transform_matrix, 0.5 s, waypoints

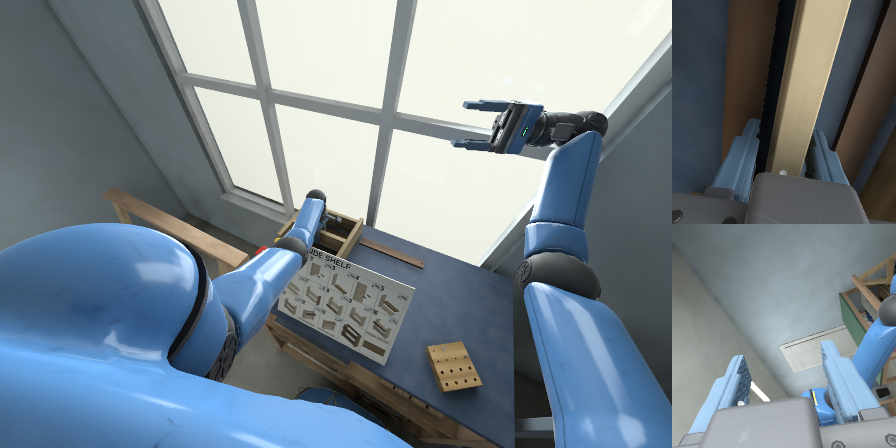R 648 17 1492, -35 94 0, -16 -6 -99, 64. L 648 407 912, 1 0 -100, 100 0 1, 42. Base. Head 28 47. Camera 102 37 1696, 60 32 -73, 46 -89 0
right matrix: 0.925 -0.159 -0.346 0.648 0.342 -0.056 0.938 0.017 -0.169 -0.986 0.002 1.492; gripper: 0.064
left matrix: 0.003 1.000 0.009 0.648 1.000 -0.003 0.002 0.407 0.002 0.009 -1.000 0.912; gripper: 0.042
base: 0.000 0.000 0.000
head: 0.481 0.820

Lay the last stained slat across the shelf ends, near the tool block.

right matrix: 0.931 -0.138 -0.338 0.650 0.333 -0.059 0.941 0.016 -0.150 -0.989 -0.008 1.489
left matrix: -0.001 1.000 0.018 0.650 1.000 0.001 0.001 0.413 0.001 0.018 -1.000 0.998
head: 0.480 0.820
